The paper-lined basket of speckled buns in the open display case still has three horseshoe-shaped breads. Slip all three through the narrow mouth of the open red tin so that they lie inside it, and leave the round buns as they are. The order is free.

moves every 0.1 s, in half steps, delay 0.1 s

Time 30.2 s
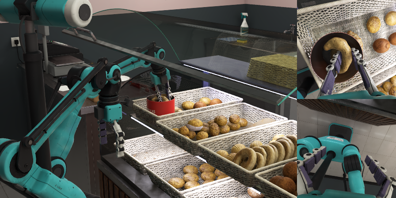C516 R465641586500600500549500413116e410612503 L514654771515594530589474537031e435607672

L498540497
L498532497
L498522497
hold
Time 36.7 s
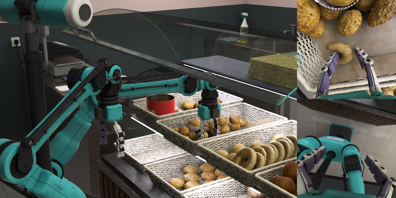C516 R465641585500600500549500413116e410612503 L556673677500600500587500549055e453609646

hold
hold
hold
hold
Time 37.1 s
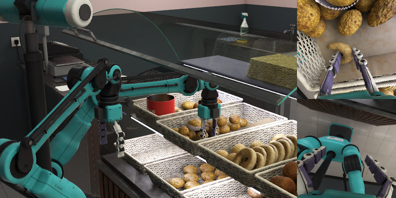C516 R465641585500600500549500413116e410612503 L556673677500600500587500549036e453609646

L498486501
L498464501500500500496
L497438502502502499500
L493416505502506499500
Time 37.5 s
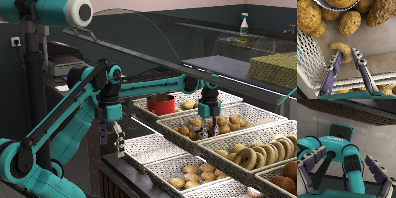C516 R465641585500600500549500413116e410612503 L556670677499600500587500549033e453609646

L491400511504512499500
L486384522507520500500
L476388543509526499500
L465408568510532500500
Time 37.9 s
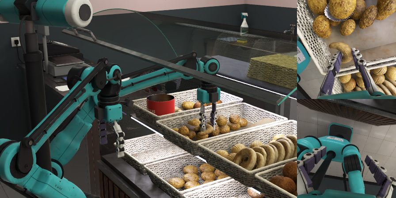C516 R465641585500600500549500413116e410612503 L555654679500600502590499543032e454610647

L450438593510532500500
L442464613510532500500
L436480622510532500500
L434486626510532500500
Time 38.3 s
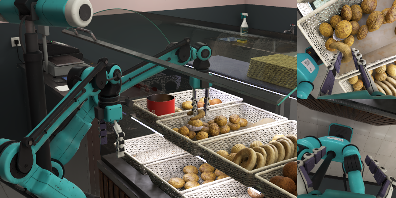C516 R465641585500600500549500413116e409612503 L547644694501600508597497526032e453610651

L434488626510530500500
L436490625510530500500
L436490625511530502500
L436490625511530502500
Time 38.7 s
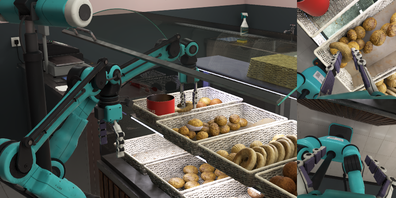C516 R465641585500600500549500413116e409612503 L537643715502599512600497508032e447608656

L436490625513530501500
L436490625512530499500
L436492625512530499500
L436494625510530500500
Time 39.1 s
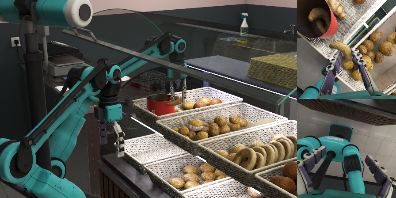C516 R465641586500600500549500413116e409612503 L528642733504598517600497493032e443607662

L436496625511530502500
L436496625511528502500
L440496614510526500500
L450496596508522502500
